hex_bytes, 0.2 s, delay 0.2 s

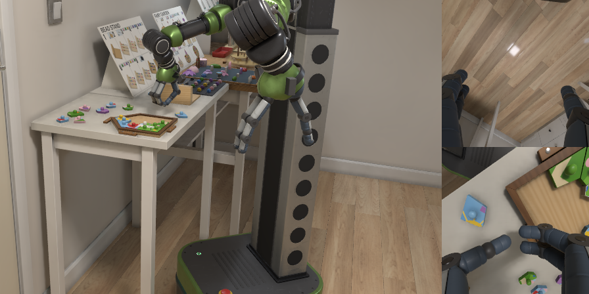R -167 541 1838, -9 100 -2, -63 -7 -77, 10, tips 0 -14 130, 12 13 131, -12 13 131. L 126 348 983, 0 100 0, 92 0 38, 126, tips 0 75 145, 12 -74 147, -12 -74 147. Base. Camera 589, 2 35 94, 100 -6 0

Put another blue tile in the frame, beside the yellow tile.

84577686A8698317CEED0800800800800800800800800800800800800800800800000800800800800800800800800800800800800
